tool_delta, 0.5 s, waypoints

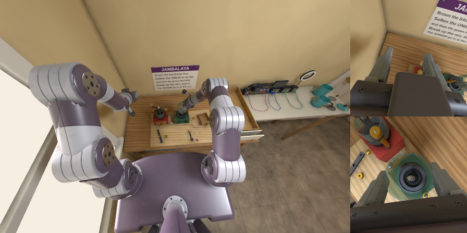R 55 770 571, -50 83 24, 44 0 90, 79. L -273 541 499, -13 57 81, 99 0 15, 60. Base. Camera 1838, 0 85 52, 100 0 0

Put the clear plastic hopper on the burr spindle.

R480500528499500500496 L500500500 B500500500
